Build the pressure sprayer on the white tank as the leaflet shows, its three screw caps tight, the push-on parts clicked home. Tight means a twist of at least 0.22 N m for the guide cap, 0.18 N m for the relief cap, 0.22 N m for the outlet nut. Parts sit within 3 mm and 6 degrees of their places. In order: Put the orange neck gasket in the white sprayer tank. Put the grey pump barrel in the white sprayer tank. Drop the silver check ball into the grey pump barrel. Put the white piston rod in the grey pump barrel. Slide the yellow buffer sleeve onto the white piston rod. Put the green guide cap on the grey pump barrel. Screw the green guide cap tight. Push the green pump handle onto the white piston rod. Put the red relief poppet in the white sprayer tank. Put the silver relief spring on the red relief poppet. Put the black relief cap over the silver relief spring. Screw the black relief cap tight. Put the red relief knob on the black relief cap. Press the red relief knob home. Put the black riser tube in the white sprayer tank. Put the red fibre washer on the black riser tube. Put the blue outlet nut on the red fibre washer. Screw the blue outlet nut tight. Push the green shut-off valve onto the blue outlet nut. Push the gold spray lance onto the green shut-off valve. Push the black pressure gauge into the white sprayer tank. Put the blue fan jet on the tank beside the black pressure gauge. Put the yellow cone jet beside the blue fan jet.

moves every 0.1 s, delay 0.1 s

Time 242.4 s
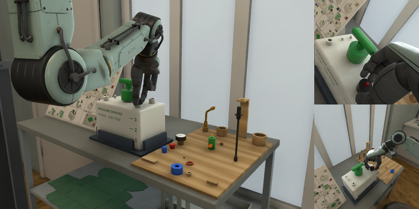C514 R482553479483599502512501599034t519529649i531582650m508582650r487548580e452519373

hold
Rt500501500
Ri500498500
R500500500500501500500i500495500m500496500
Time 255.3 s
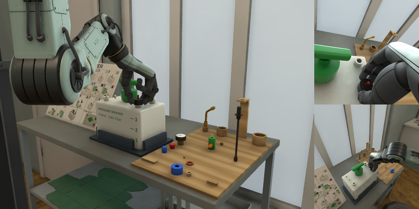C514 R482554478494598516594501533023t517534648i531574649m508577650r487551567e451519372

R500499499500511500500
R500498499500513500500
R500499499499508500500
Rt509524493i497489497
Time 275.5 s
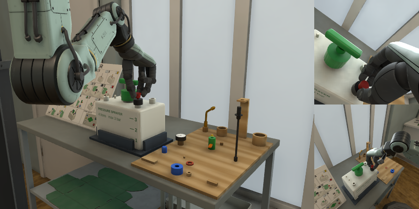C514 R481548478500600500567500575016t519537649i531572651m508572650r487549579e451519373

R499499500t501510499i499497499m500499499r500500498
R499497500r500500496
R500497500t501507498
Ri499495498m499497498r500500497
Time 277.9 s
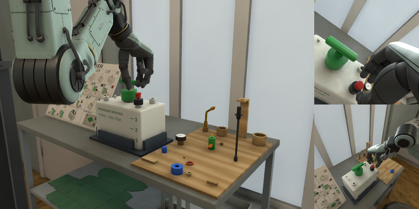C514 R479540476500600500567500575030t519531648i531581650m508580650r487549579e452519373

R511498495t500504500i500495499m500496500
R522495491i500496500
R535493487t500500501i500501500m501500500
R546492483501500499500t500503500i500499500m500499500
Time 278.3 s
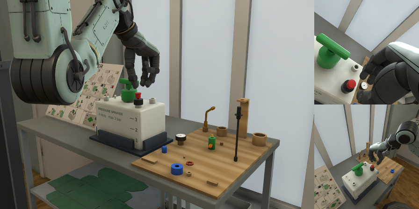C514 R486539473500600500566501575023t519535648i531576650m508577650r487549579e451519373

R550493481t500500501i500499500m500499500
R551494480501500498500t500502500i500499500m500499500
R552495480502500498500
R553497479502500498500
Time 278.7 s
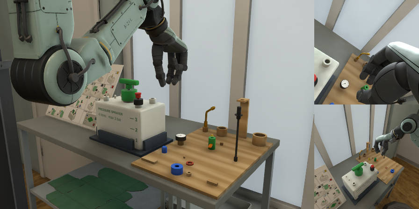C514 R508536465501600502566498575022t519535649i531576650m508576650r487549579e452519373

R554501479502500497500
R553505480
R553510480501500498500
R552514480501500498500
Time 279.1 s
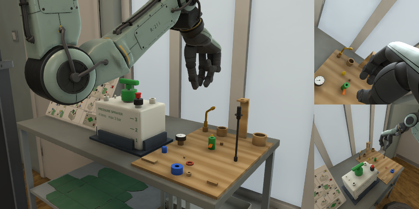C514 R532537456503600504566495575022t519536649i531576650m508576650r487549579e455519376

R550517481501501498500
R546518483501501498500
R537517486
R526513490
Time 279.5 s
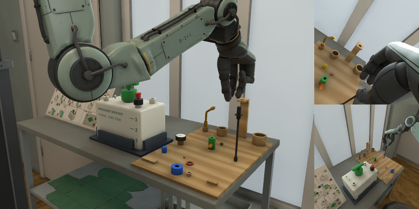C514 R554544448504600506566493575022t519536649i531576650m508577650r487549579e463518379

R513507495
R504502499
R500500501500500499500
R499500501
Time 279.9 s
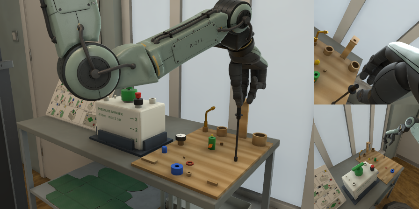C514 R559547446505600506566492575022t519536649i531576650m508576650r487549579e466518380

R499501500
R497507502
R494513505
R494515504
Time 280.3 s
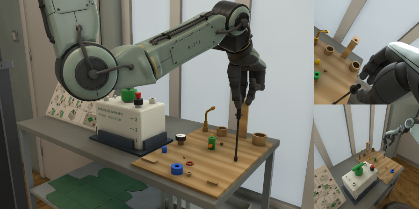C514 R558549446505600506566492575022t519536649i531576650m508576650r487549579e465518380

R497514501
R500508500
hold
hold
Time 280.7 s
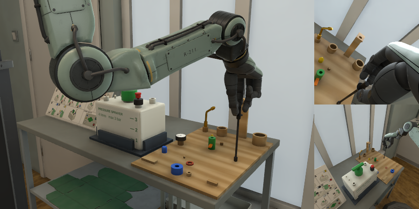C514 R557554447505600506566492575022t519536649i531576650m508577650r487549579e463518379

R500500500
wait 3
R500500501
hold
hold
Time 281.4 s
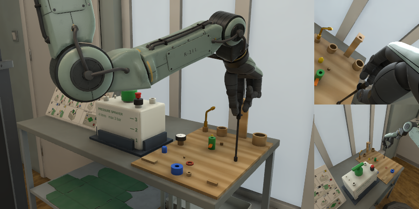C514 R557554447505600506566492575022t519536649i531576650m508577650r487549579e463518379

R500500500
hold
Rt500504500i500498500m500497500
Rt500505500i500496500m500495500
Rt500505500i500496500m500495500
Rt500505500i500496500m500495500
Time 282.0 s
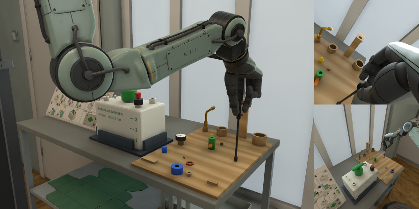C514 R557554447505600506566492575013t519540649i531573650m508572650r487549579e463518379

Rt500505500i500496500m500495500
Rt500505500i500496500m500495500
Rt500505500i500495500m500495500
R500496500t500501500i500495500m500495500
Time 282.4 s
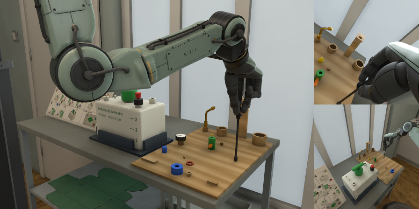C514 R557554447505600506566492575005t520545649i531569650m508567650r487549579e463518379

R500488500t500503498i499499499m500499499
R496477503t501508497i499499499m500498498r500500498
R490467508t501510497i499499499r500500496
R484460513i499497499
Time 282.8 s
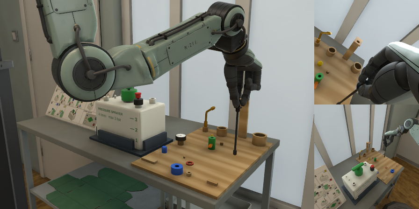C514 R556547448505600506566492575002t520546648i531569650m508566650r487549578e464518380

R480454515500500500500t500507498i499496499r500500497
R478451517r500500497
R477451518i499495498r500500497
R475453520r500501497
